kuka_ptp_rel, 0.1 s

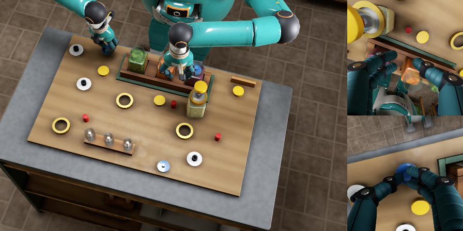R joints 104 87 -73 137 106 -83 -7, 329 -220 56, -15 3 -99, 18 98 0, 4, tips 0 -11 146, 12 10 147, -12 10 146. L joints 137 57 -88 103 -62 88 3, 450 72 180, -4 1 -100, 33 -94 -2, 25, tips 0 21 145, 12 -21 146, -12 -21 147. Torso joints 395. Base. Camera 1229 186 1479, -44 -6 -90, -25 97 6

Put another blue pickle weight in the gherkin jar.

R: PTP_REL {A1 2.27, A2 0.06, A3 1.88, A4 -1.09, A5 3.44, A6 -2.41, A7 -0.01}
R: GRIP(0.0)
L: PTP_REL {A1 -0.87, A2 -2.60, A3 -0.08, A4 -6.15, A5 -0.76, A6 1.06, A7 -3.47}
L: GRIP(25.3)
